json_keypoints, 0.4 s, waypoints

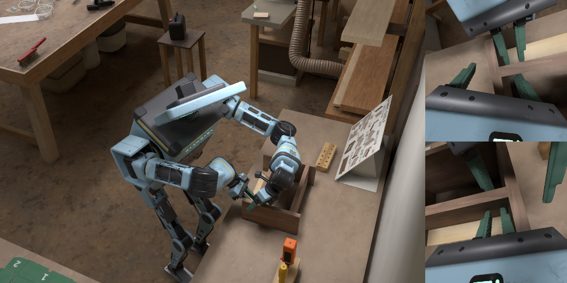R 418 45 870, 66 21 -72, 29 -96 -1, 20. L 457 15 895, -40 -25 -88, 14 93 -33, 85. Base. Camera 1088 -920 2312, -50 54 -68, 77 64 -5
{"right": {"points": [338.9, 19.2, 955.9, 412.5, 63.9, 870.0, 424.2, 25.7, 869.5]}, "left": {"points": [505.2, 44.6, 1001.1, 464.5, 63.8, 878.1, 449.8, -34.4, 912.5]}, "base": [0.0, 0.0, 0.000]}

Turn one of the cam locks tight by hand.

{"right": {"points": [333.6, 16.2, 954.5, 409.9, 61.3, 871.1, 421.4, 23.0, 870.6]}, "left": {"points": [512.7, 47.5, 998.7, 465.6, 61.6, 877.5, 455.9, -35.0, 914.7]}}
